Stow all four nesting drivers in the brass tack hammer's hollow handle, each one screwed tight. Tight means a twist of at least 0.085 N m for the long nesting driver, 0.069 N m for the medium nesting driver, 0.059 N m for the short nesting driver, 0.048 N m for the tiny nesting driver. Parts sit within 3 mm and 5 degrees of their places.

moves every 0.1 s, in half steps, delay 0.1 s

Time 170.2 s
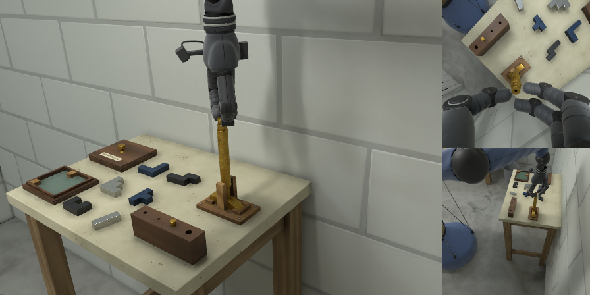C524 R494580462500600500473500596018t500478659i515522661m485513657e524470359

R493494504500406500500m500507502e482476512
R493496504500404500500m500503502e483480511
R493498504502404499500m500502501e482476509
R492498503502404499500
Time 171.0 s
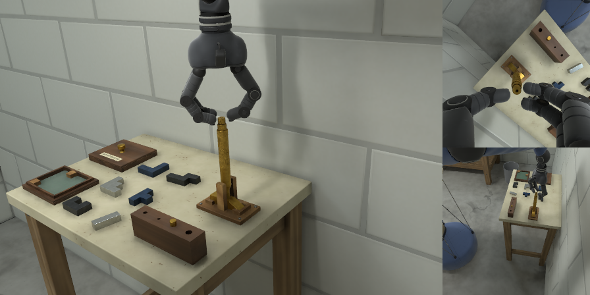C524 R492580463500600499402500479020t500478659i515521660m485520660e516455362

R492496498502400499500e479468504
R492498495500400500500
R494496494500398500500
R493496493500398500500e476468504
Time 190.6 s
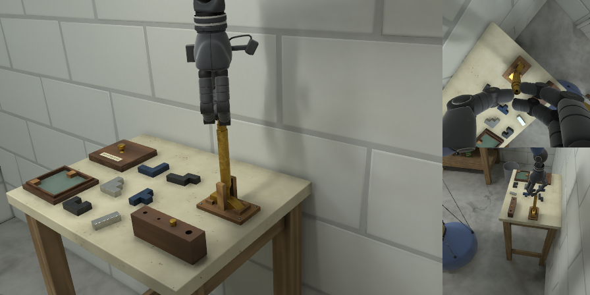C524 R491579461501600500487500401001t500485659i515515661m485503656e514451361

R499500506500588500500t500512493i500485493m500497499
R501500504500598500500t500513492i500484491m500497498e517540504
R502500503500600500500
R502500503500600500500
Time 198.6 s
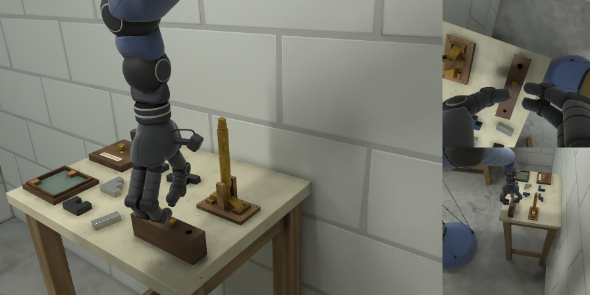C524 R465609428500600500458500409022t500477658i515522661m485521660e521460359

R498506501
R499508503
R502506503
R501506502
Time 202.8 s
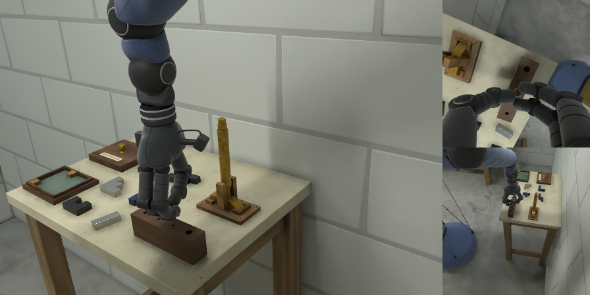C524 R468607432500600500474500403000t500487658i515513661m485505658e520458358

R526420533501418497500i500491495e468426492
R525422534501412497500e470430491
R525430531501412497500e468438492
R524434530499412498500e467442493
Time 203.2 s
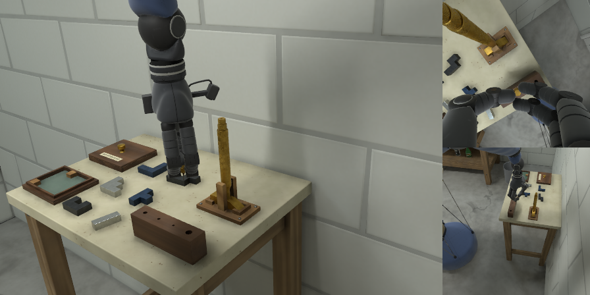C524 R474590439501600501539501408000t500487658i515513661m485505658e513441356

R526436529499412498500e465444494
R526436529501410497500
R529436534499410496500
R533436536499412496500
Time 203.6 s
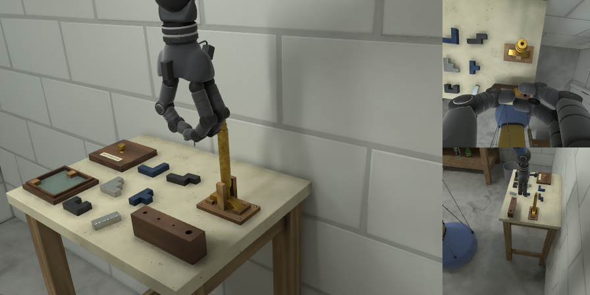C524 R481577446502600502589499454000t500487658i515513661m485505658e504428355

R537444545499418496500e478482507
R544458553499426496500e506520513
R541482548499444498500e518540520
R534502538499462498500e516544521
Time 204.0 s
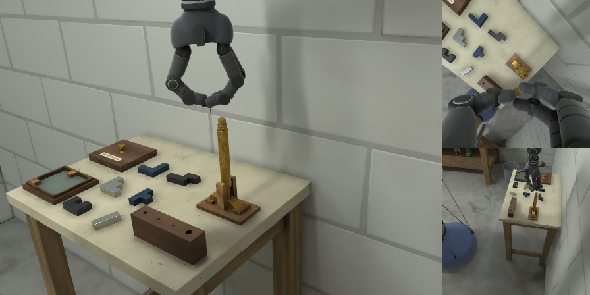C524 R489568456503600503600497504000t500487658i515513661m485505658e502427355

R517510522501480497500e515540519
R501510509e517532511
R497506499e512520507
R496500498e504512507
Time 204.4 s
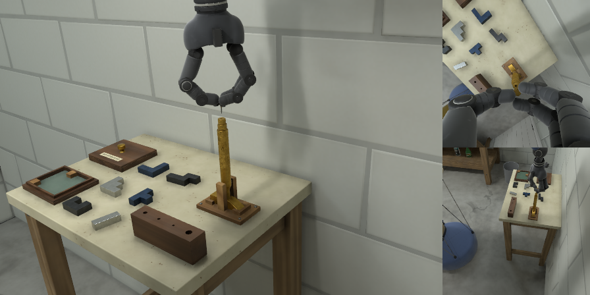C524 R493571460503600503599497517000t500487658i515513661m485505658e506434358

Re502510506
hold
R497498499500498500500
Rt500504499i500490494
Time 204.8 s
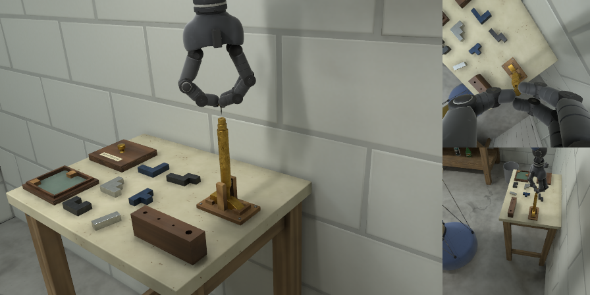C524 R493571460503600503598497517000t500487658i515513661m485505658e506435358

hold
hold
R497500499502500499500
R496502498507500500500
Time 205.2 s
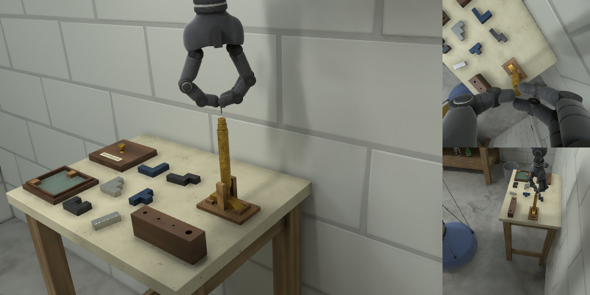C524 R493571460503600503598496517000t500487658i515512661m485505658e506435358

R495504496512500500500
R498506497509500499500e527520487
R499508498e526530495
R497510499e520532501
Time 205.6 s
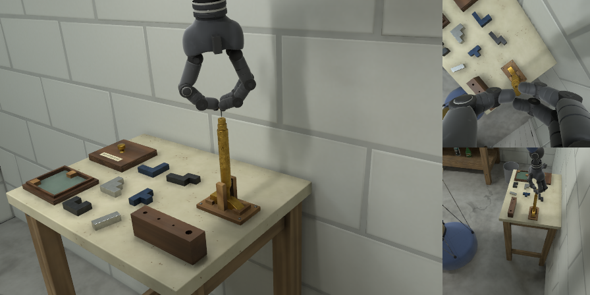C524 R493573460503600509598495517000t500487658i515512661m485505658e512438354

R497510499e516526502
R496508501
R496508501
R497508499
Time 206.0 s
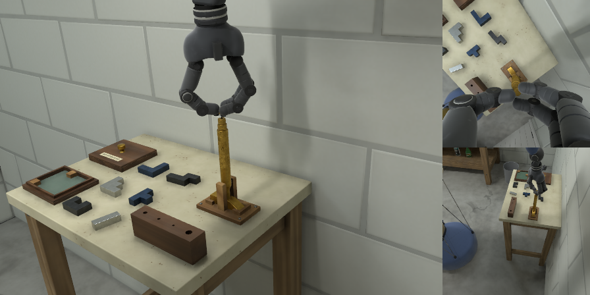C524 R492575460503600509598495517000t500487658i515512661m485505658e514441355

R497508499
R497506499
R497508499
R497496499
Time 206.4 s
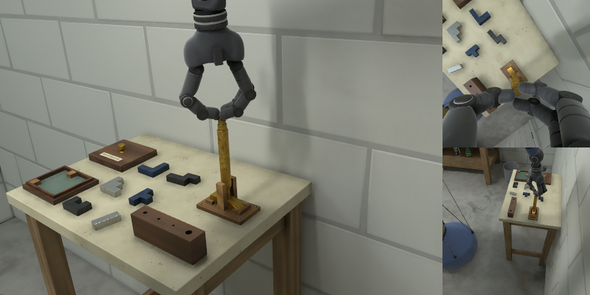C524 R492577460503600509598495517000t500487658i515512661m485505658e514442355

hold
R497498499
hold
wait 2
R497500499
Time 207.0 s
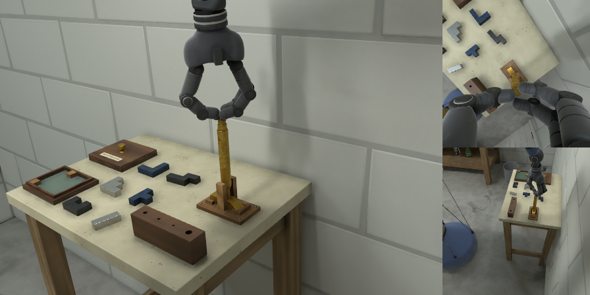C524 R493577460503600509598495517000t500487658i515512661m485505658e514442355

R497502499
hold
R497502499500504500500
R497502499500518500500
R496502498500536500500
R496502501500562500500e515540512
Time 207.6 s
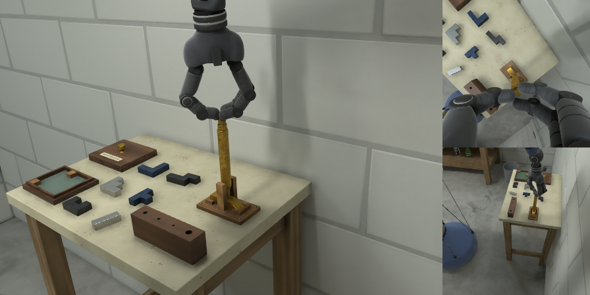C524 R492577460504600509600495507000t500487658i515512660m485505658e514443356

R494502502500588500500
R495502503498598501500
R493500504498600501500
R495500503500600500500
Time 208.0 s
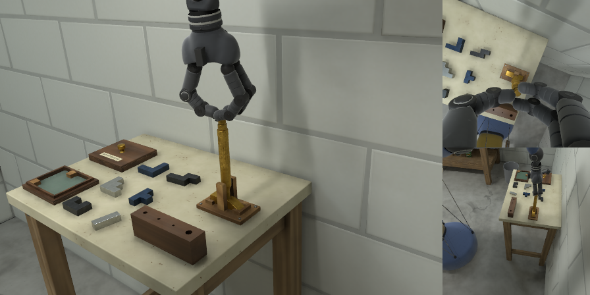C524 R492577461508600505583496445000t500487658i515512660m485505658e516452359

R495502503499602498500e489536531
R498500504497604499500
R499500506500604500500
R501500504500604500500
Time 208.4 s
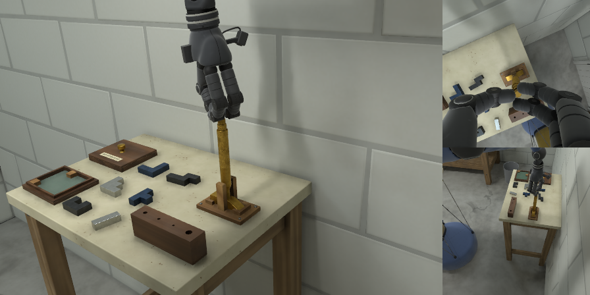C524 R492577462509600497520496402000t500487658i515511659m485505658e515459364

R499500503497604499500e495538522
R499500503497604499500t500505497i500494498
R499498503499604498500
R503500501500602500500
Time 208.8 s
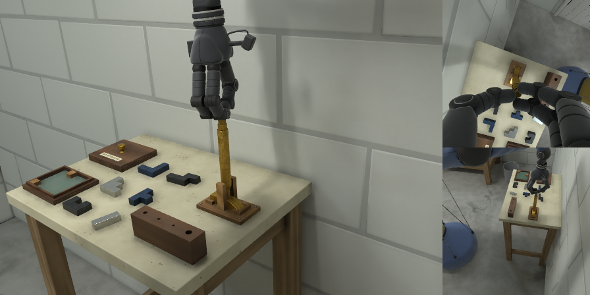C524 R492577462504600491443495418000t500488658i515511660m485505658e516467367

R503500501500598500500e513536498
R502500499500596500500
R502498499500596500500e515524493
R502500496500594500500
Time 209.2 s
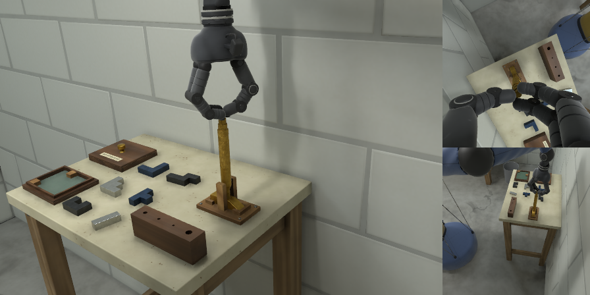C524 R493577462497600491402495480000t500488658i515511660m485505658e520473365

R501498497500594500500e520528487
R501498497498594501500
R499500496501590502500
R499500496500588500500e527530475
